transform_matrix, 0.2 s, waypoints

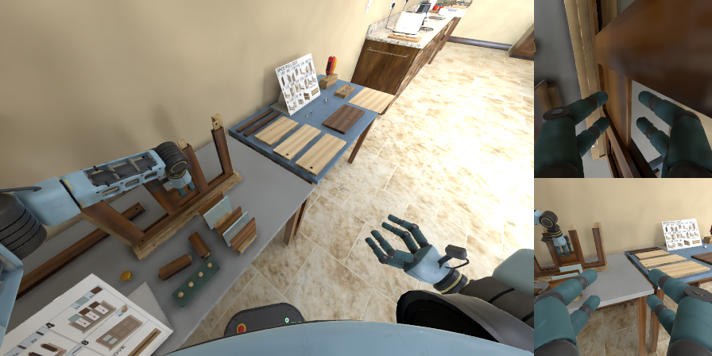R 272 -341 1020, 89 44 -9, 44 -90 -7, 60, tips 19 -38 131, 19 38 131, -19 38 131, -19 -38 131. L 590 248 924, 31 26 -91, 71 57 41, 35, tips 19 26 131, 19 -25 131, -19 -25 131, -19 25 131. Base. Camera 129 -13 1465, 63 -10 -77, -16 -99 0
right matrix: 0.115 0.439 0.891 0.272 -0.019 -0.896 0.444 -0.341 0.993 -0.068 -0.095 1.020; gripper: 0.060; thumb: 0.019 -0.038 0.131; index: 0.019 0.038 0.131; middle: -0.019 0.038 0.131; ring: -0.019 -0.038 0.131
left matrix: -0.629 0.712 0.312 0.590 0.777 0.573 0.259 0.248 0.006 0.405 -0.914 0.924; gripper: 0.035; thumb: 0.019 0.026 0.131; index: 0.019 -0.025 0.131; middle: -0.019 -0.025 0.131; ring: -0.019 0.025 0.131
base: 0.000 0.000 0.000

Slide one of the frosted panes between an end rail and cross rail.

right matrix: 0.115 0.439 0.891 0.271 -0.019 -0.896 0.444 -0.341 0.993 -0.068 -0.095 1.020; thumb: 0.019 -0.039 0.131; middle: -0.019 0.039 0.131; ring: -0.019 -0.039 0.131
left matrix: -0.629 0.712 0.312 0.587 0.777 0.573 0.259 0.245 0.006 0.405 -0.914 0.937; index: 0.019 -0.026 0.131; middle: -0.019 -0.026 0.131; ring: -0.019 0.026 0.131
